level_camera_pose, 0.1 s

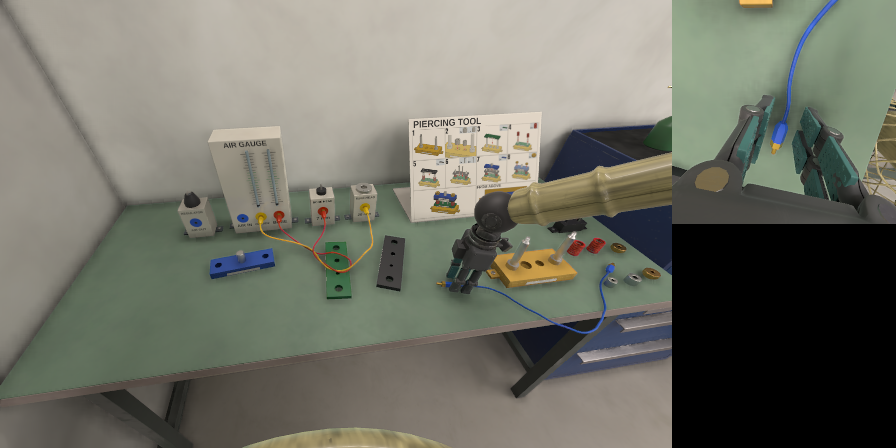R 325 591 472, -5 100 2, -14 2 -99, 34. Base. Camera 621, 0 64 77, 100 0 0
R581648368495600502486502401034 B500500500

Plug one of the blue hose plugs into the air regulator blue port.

R581651368494600501485500401034
